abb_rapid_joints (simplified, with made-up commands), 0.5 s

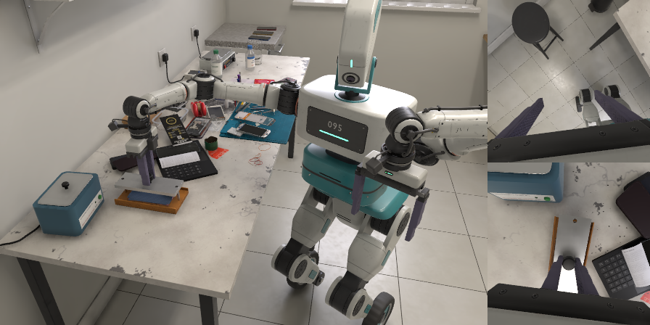R joints 100 57 -93 68 -87 97 72, 527 -454 88, 0 0 -100, -88 -48 0, 29. L joints -21 128 45 116 129 -89 48, 351 267 210, 0 0 -100, 0 -100 0, 128. Torso joints 204. Base. Camera 1107 525 854, -61 -57 -54, -68 73 -1
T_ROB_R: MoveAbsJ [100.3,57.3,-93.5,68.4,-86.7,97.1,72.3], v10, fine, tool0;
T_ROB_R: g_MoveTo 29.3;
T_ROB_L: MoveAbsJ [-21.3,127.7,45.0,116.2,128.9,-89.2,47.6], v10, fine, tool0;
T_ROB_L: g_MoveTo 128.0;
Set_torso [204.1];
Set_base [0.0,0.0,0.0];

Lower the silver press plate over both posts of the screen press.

T_ROB_R: MoveAbsJ [98.3,58.2,-93.6,70.2,-87.0,94.9,73.2], v40, fine, tool0;
T_ROB_R: g_MoveTo 9.8;
T_ROB_L: MoveAbsJ [-21.3,127.6,45.0,116.3,128.8,-89.2,47.6], v10, fine, tool0;
Set_base [0.1,0.0,0.0];
